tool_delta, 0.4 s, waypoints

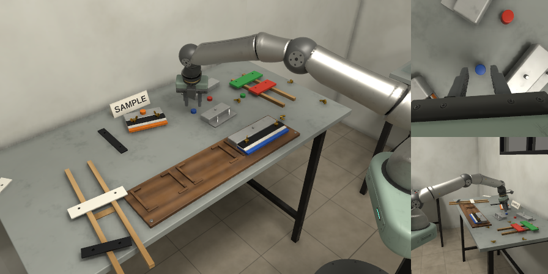R -47 723 1153, 1 96 26, 100 1 -6, 38. Camera 768, 0 61 79, 100 0 0

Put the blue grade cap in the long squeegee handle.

R493502526
